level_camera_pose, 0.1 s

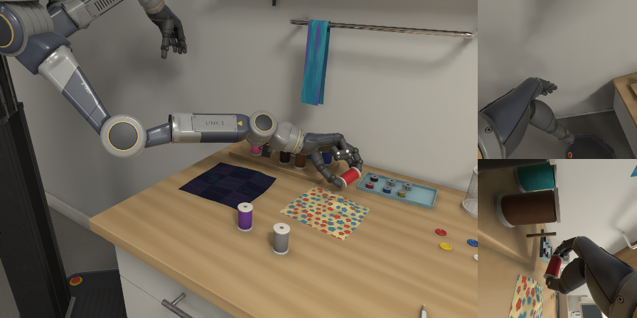R 260 417 784, 61 63 -48, 76 -30 57, 47, tips 16 15 124, 24 76 125, 7 77 125, -10 43 56, -22 42 51. L -192 193 1135, 5 100 -6, -32 -4 -95, 96, tips 15 12 123, 21 -106 124, 4 -106 125, -13 -107 122, -28 -104 102. Camera 1364, 0 43 90, 100 0 0
R565604446561563452576470557047t500500500i500500500m500500500r500500500l500500500 L452548534505600494468496405096t500500500i500500500m500500500r500500500l500500500

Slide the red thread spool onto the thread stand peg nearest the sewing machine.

R562600446554568451583463540032t500515498i499492499m500492498r500499500
